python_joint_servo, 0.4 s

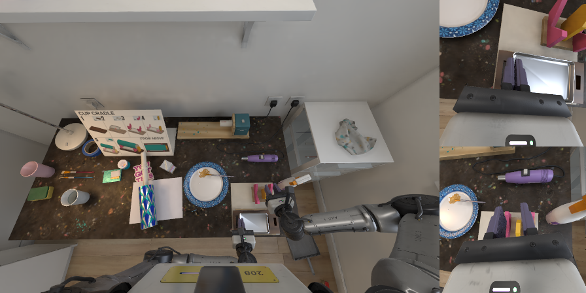R joints 45 59 -123 133 -41 -76 -70, 280 -232 176, 80 15 -57, 19 -98 0, 30. L joints -5 3 -91 91 -58 -90 -88, 131 -100 77, 79 1 -61, 0 -100 0, 2. Torso joints 581. Base. Head 0 69. Camera 216 0 865, 36 0 -93, 0 -100 0
right.servo_j([0.790, 1.027, -2.149, 2.320, -0.710, -1.326, -1.225])
right.gripper.move(0.030)
left.servo_j([-0.091, 0.052, -1.592, 1.586, -1.004, -1.575, -1.528])
left.gripper.move(0.002)
torso.move(0.581)
base.move(0.000, 0.000, 0.000)
head.move(0.000, 1.199)

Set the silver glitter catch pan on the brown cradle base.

left.servo_j([-0.088, 0.050, -1.600, 1.557, -1.035, -1.570, -1.489])
left.gripper.move(0.000)
